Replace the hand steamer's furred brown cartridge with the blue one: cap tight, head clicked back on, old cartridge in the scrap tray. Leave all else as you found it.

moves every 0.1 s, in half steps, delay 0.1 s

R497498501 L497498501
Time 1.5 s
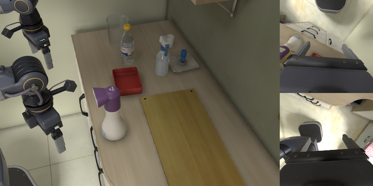C545 R440666368500600500565500424110e370609332 L413665454500600500435500576110e335613453

B502500496
B506500486
L498500499 B513500472
B519500459
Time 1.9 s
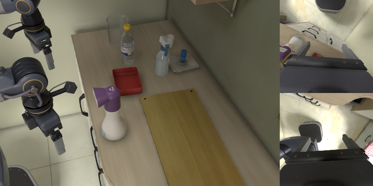C545 R440666365500600500562500422110e370609331 L417665452500600500438500578110e340613454

B524499447
B528499438
B532499431
B533499428
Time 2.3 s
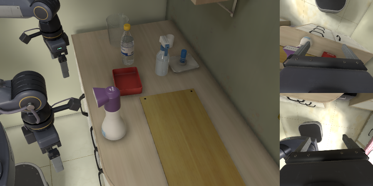C545 R444666351500600500547500412110e369609331 L437665441500600500453500588110e361613457

B533498425
B532498427
B532499429
B528499439
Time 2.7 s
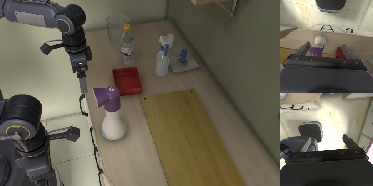C545 R445666334500600500526500404110e366609331 L457666423500600500474500596110e386613456

B524499448
R496498500 B519499458
B513500472
B507500485
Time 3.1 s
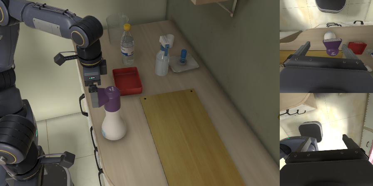C545 R443666323500600500514500401110e365609330 L467666410500600500486500599110e401613452

hold
hold
hold
hold
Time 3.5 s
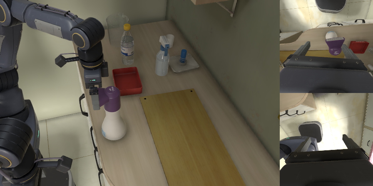C545 R443666323500600500513500401110e365609330 L467665410500600500487500599110e402613452

hold
hold
R499500502 L498498504500500500486
R510508503499498497500 L503496508500496500500
R524518505497496492500 L510494516500492500500
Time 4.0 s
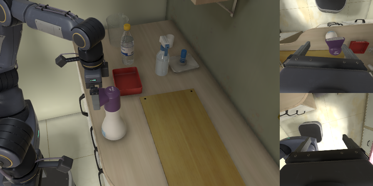C545 R443666323500600500513500401110e366609330 L467665410500600500487500599110e402613452

R547534508494492486500 L522492531500488500500
R566546511492490480500 L531492545498484499500
R581556518492488476500 L538496550499480497500
R584560524494484472500 L534500548501480498500
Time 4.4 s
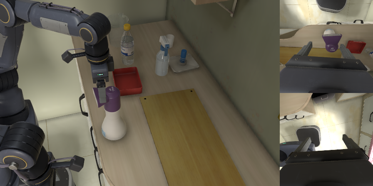C545 R455675325511599496519494402110e372609329 L473664417500600500477500597096e404614453

R582560532495482470500 L524502537500486500500
R580558537495482470500 L515504523500490500500
R574554548499480470500 L505502512
R570552557502478470500
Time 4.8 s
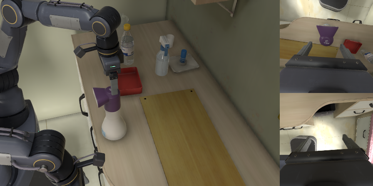C545 R473688332532595495529486405110e381609328 L478665424500600500467500594096e407616454

R565552568503476468500
R557548578507474468500
R547542586510474467500
R536536594512472466500
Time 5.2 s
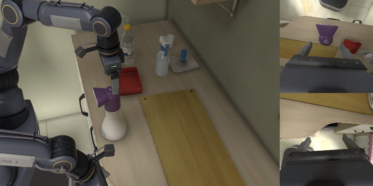C545 R487699347552585507542481411110e391611328 L478665424500600500467500594096e406616454

R524526605518470469500
R512514611521470470500
R499506614524472470500
R485498611527472473500
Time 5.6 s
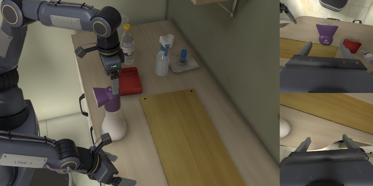C545 R491704369566569530556482419110e400613327 L478665424500600500467500594096e406615454

R471492613530472475500
R461490606532472476500e543520490
R449490602535472479500
R442490594536474482500
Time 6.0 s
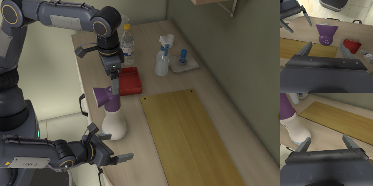C545 R485703392567547557569487429110e408617325 L478665424500600500467500594096e406615454

R439490583537478485500
R441490569535482488500
R453492550529486490500
R470494530519490494500
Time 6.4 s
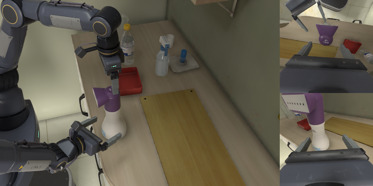C545 R472702409561523576578498438110e420624324 L478665424500600500467500594096e406615454

R484496514
R493498505
hold
hold
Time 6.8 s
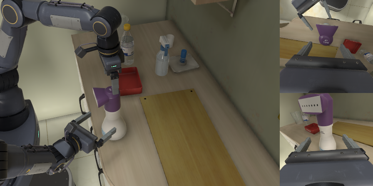C545 R469701411559518579580500440110e423625323 L478665424500600500467500594096e406615454

hold
hold
R497498501 L497498501
hold
hold
L497498501
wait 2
R503498508500500500474 L497506501500500500488
R508498515 L496516500500502500500
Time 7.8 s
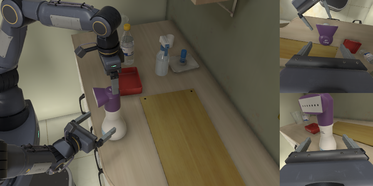C545 R469701412559518579580500440110e423625324 L478665424500600500467500594096e406615454

R516498526 L496528498
R523500534501500498500 L496540498500502500500
R529500541 L498550499
R531498542 L498554499
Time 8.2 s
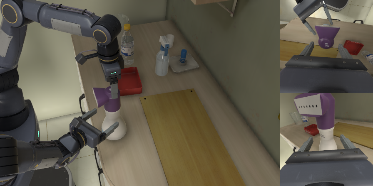C545 R474701419559517579580500441084e428628328 L478674423500600500468500595084e406615455

R529498541 L497552501
R523498534 L497542501
R516498526 L497530501
R508498515 L497520501
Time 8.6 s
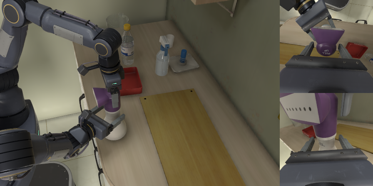C545 R480701426559517579580500441084e433630332 L478683423500600500468500595084e407616455

R504500506
hold
R497498501
R497498501500500500460 L497498501500500500460
R497498501500500500460 L497498501500500500460
R499498502500500500460 L498500499500500500460
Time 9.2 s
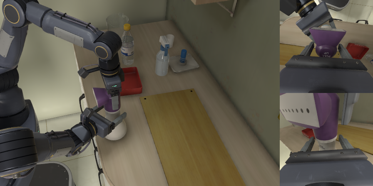C545 R480701427559517579580500441084e433630333 L478685423500600500468500595084e407616455

hold
R497498501500500500460 L497498501500502500460
R498498499500500500460 L497498501500502500460
R496498500500498500490 L497498501500500500490
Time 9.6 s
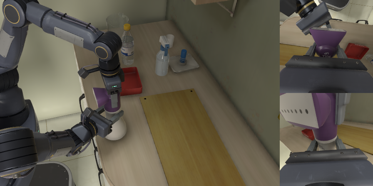C545 R481701427559517579580500440054e433630333 L478685423500600500469500595061e407616455

R497498501500498500490 L499498502500500500490
R497498501500500500490 L499498502500500500490
hold
hold
hold
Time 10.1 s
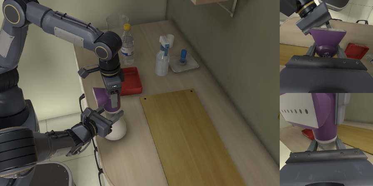C545 R481701427559517579580500440054e433630333 L478685423500600500468500595061e407616455

hold
R497506501 L497490501
R496514500 L497482501
R497516501 L500466500
R497518501 L498458499
R497516501497498501500 L497456501
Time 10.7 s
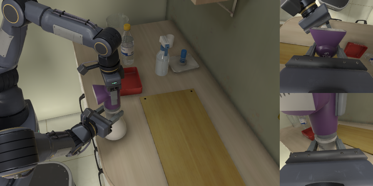C545 R481701427559516579580500440054e434631333 L478679423500600500468500595061e407615455

R496514500 L499456502
R496512500 L499466502
R496510500 L498476499
hold
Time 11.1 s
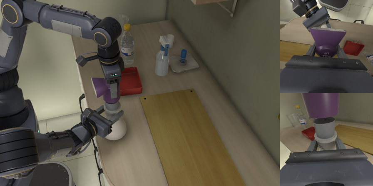C545 R481701427559516579580500440054e434631333 L478672423500600500468500595061e406615455

hold
hold
R497506501 L496494512498510499500
R497502501 L494490526498524499500
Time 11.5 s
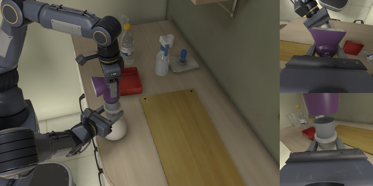C545 R481701427559516579580500440054e434631333 L478672424500600500471500596061e406615455

L489496548500542500500
L485510566500558500500
L483528574500568500500
L483548574500574500500
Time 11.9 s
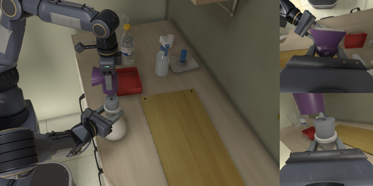C545 R481701427559516579580500441054e434630333 L475674436500600500510500599061e402613465

L487566567500578500500
L488576556500578500500
L489586546501578498500
L491590536501578498500
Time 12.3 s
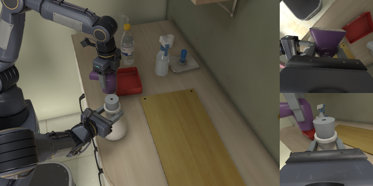C545 R481701427559516579580500441054e434630333 L473691449500600499563500577061e400614474

L495592524500578500500
L496592516500574500500
L495590511500566500500
L496580507501552498500
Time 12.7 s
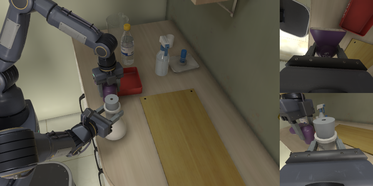C545 R481701427559516579580500441054e434630333 L472711453500600499594501533061e406618478

L496562503501532498500
L497546501500518500500
L498526499
L500510500
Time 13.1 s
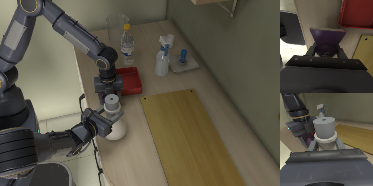C545 R481701427559516579580500441054e434630333 L472722453500600500599500517061e410622479

L499502502
hold
hold
L498500499500500500519
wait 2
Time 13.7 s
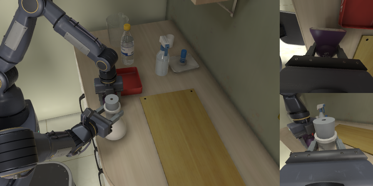C545 R481701427559517579580500441054e434630333 L472722453500600500599500517061e411622479

hold
hold
hold
L497492501
L497484501
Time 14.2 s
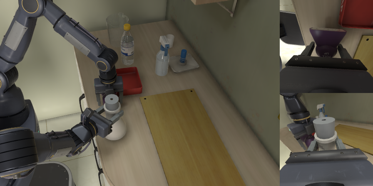C545 R481701427558517579581500441054e434630333 L472723453500600500599500517080e410622479

L498466499
L500448500
L498434499500508500486
L498426499500520500500
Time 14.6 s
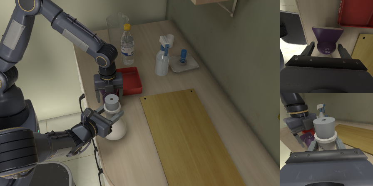C545 R481701427559517579580500441054e434630333 L472714453500600500599500516080e406619479

L498422495500536500500
L500424491500554500500
L502426483500568500500
L504428473500576500500
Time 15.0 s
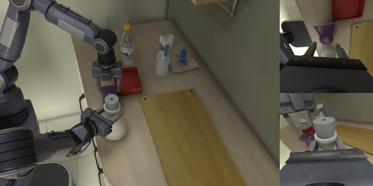C545 R481701427559517579580500441054e434630333 L472698452500600500599500484066e402617480

L504436464501576498500
L505442453501578498500
L508448444500580500500
L509460437500578500500
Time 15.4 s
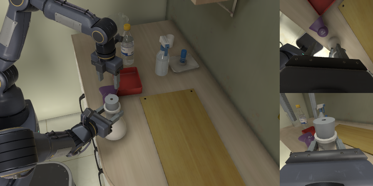C545 R481701427559517579580500441054e434630333 L474684443500600500573500432066e405618478

L510472436500576500500
L510484431500576500500
L510504440500568500500
L506524452500556500500
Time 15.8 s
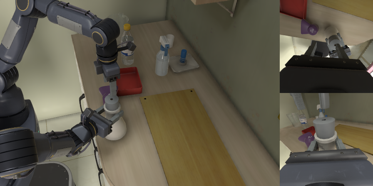C545 R481701427559517579580500441054e434630333 L476679428500600500525500403066e413622473

L503538472498536499500
L500546487498518499500
L499542497
L497530501
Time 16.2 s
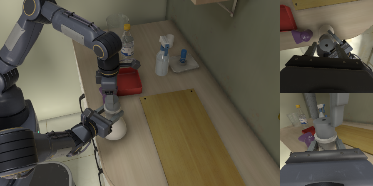C545 R481701427559517579580500441054e434630333 L477688423500600500502500400066e417624472

L499516502
R497502501 L499506502
hold
L497498501
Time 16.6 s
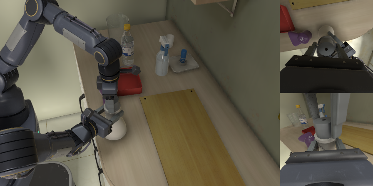C545 R481701427559517579580500441054e434630333 L478691423500600500502500400066e417624472

hold
L497498501500500500460
L497498501500500500460
L497498501500500500460
hold
L498498499501500498460
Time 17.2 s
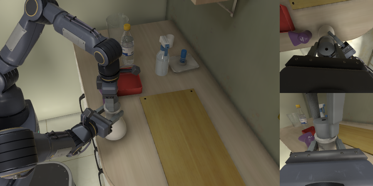C545 R481701427558517579581500441054e434630333 L477691423500600500502500400049e417624472

L499498502501500498490
L499498502500488500490
L500498500500464500490
L500498500501434498500
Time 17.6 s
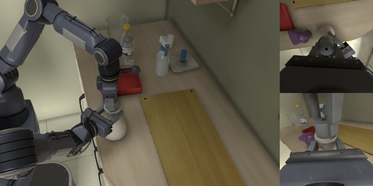C545 R481701427558517580581500441054e434630333 L478691423500600500513500401048e416624472

L499498502500408500500
L499498502500394500500
L499498502500390500500
L499498502500390500500
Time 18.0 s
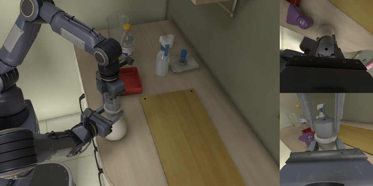C545 R481701427558517580581500441054e434630333 L477691423500600500576500435048e414621468

L499498502500390500500
L499498502500390500500
L499498502500390500500
L499498502500390500500
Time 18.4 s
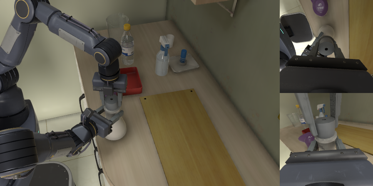C545 R481701427558517579581500441054e434630333 L478691423500600500599500512048e412619464

L499498502500392500500
L499498502500392500500
L499498502500392500500
L499498502500390500500
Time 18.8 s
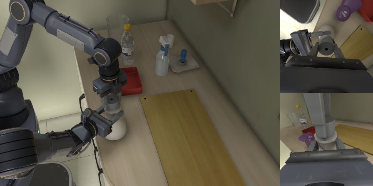C545 R481701427558517579581500441054e434630333 L478691423500600500560500580048e410617459

L499498502498392499500
L498498499498388499500
L498498499500392500500
L498498499498392499500
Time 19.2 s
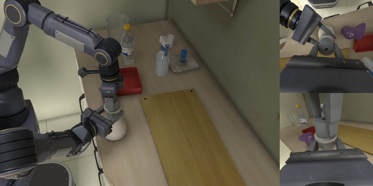C545 R481701427558517579581500441054e434630333 L478690423500600501483499599048e408616455

L498498499498390499500
L500498500498392499500
L500498500498392499500
L498498499498392499500
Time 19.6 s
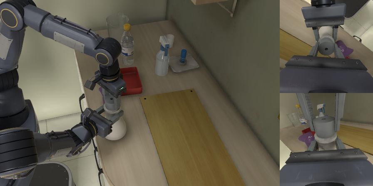C545 R481701427558516579581500441054e434630333 L478690423500600500417499556048e406615449

L500498500498392499500
L500498500498392499500
L498498499499390497500
L500498500499402497500
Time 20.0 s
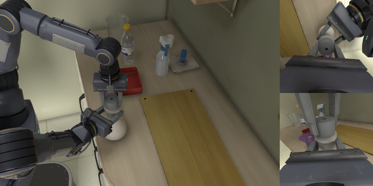C545 R481701427558516579581500441054e434630333 L477690423500600500402500478048e404615444

L500498500498420499500
L500498500501448498500
L500498500501478498500
hold
